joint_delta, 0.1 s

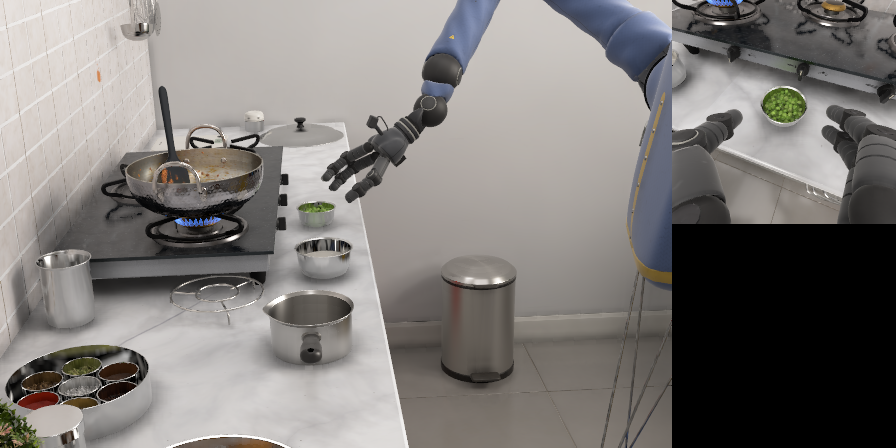R joints 130 35 -144 129 -11 -32 -138, 789 -67 79, 70 42 -58, 52 -85 0, 110, tips 0 -67 177, 15 66 178, -15 65 178. Torso joints 529. Base. Camera 362 1850 658, 21 -92 -32, -98 -22 -4

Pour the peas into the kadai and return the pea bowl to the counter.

R500500500501500499500501t500500500i500500500m500500500 B500500500
